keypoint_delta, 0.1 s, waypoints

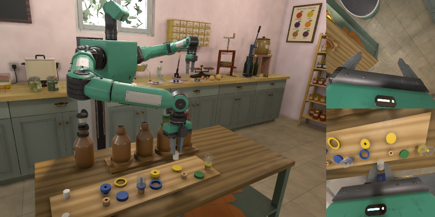R 71 420 778, 0 100 -1, 85 0 53, 22. L 206 198 1582, 0 100 0, 41 0 91, 110. Base. Camera 578, 1 30 95, 100 -4 0

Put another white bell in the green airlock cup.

R495459537503499503495499498 L500500500501500500501500500 B500500501
